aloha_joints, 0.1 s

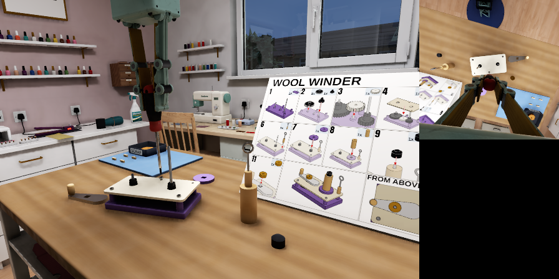R joints -9 25 117 0 38 -168, 661 106 230, 0 0 -100, 5 100 0, 31. Torso joints 160. Base. Camera 208 -296 270, 84 49 -22, 50 -87 -4
[-0.166, 0.432, 2.041, 0.002, 0.666, -2.928, 0.17, 0.160, 0.000, 0.000, 0.000]

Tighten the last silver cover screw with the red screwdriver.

[-0.166, 0.441, 2.050, 0.002, 0.648, -2.928, 0.00, 0.160, 0.000, 0.000, 0.000]
